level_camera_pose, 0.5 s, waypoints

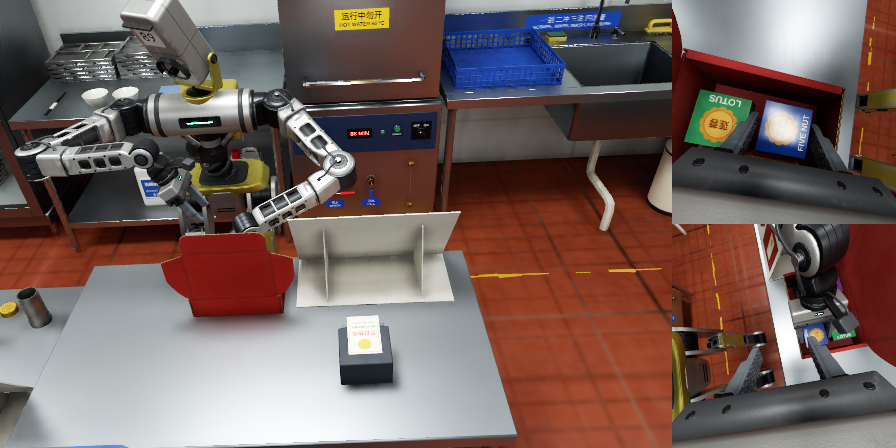R -402 852 1181, 50 87 0, 1 0 -100, 63. L -373 1038 1106, -50 87 -1, -1 0 100, 69. Base. Camera 1867, -3 61 79, 100 5 0
R400713545550587500501500400063 L407759526450587499499500600069 B500500500

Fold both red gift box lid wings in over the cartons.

R380713545550587500500500400063 L412730528442582498497500600063
